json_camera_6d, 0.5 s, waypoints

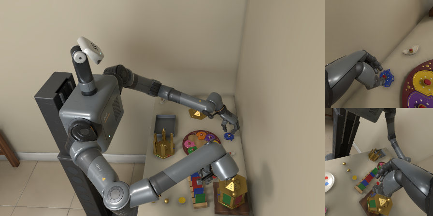R 168 274 1123, 7 74 67, -31 -62 72, 21, tips 17 28 124, 25 66 125, 6 65 124, -13 40 66. L 384 131 1637, 6 74 67, -94 -17 29, 21, tips 17 -28 124, 25 -66 125, 6 -65 125, -13 -40 67. Base. Camera 2050, -6 -74 -67
{"right": {"position": [0.168, 0.274, 1.123], "rotation": [-0.950, 0.253, -0.184, -0.306, -0.624, 0.719], "gripper": 0.021, "thumb": [0.017, 0.028, 0.124], "index": [0.025, 0.066, 0.125], "middle": [0.006, 0.065, 0.124], "ring": [-0.013, 0.040, 0.066]}, "left": {"position": [0.384, 0.131, 1.637], "rotation": [-0.328, 0.646, -0.689, -0.942, -0.174, 0.286], "gripper": 0.021, "thumb": [0.017, -0.028, 0.124], "index": [0.025, -0.066, 0.125], "middle": [0.006, -0.065, 0.125], "ring": [-0.013, -0.040, 0.067]}, "base": [0.000, 0.000, 0.000]}

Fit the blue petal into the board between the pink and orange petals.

{"right": {"position": [0.168, 0.274, 1.123], "rotation": [-0.950, 0.254, -0.184, -0.306, -0.624, 0.719], "gripper": 0.021, "thumb": [0.017, 0.027, 0.124], "index": [0.025, 0.066, 0.124], "middle": [0.006, 0.065, 0.124], "ring": [-0.013, 0.040, 0.067]}, "left": {"position": [0.386, 0.147, 1.652], "rotation": [-0.330, 0.646, -0.689, -0.941, -0.170, 0.291], "gripper": 0.021, "thumb": [0.017, -0.027, 0.124], "index": [0.026, -0.066, 0.125], "middle": [0.006, -0.065, 0.125], "ring": [-0.013, -0.040, 0.067]}, "base": [0.000, 0.000, 0.000]}
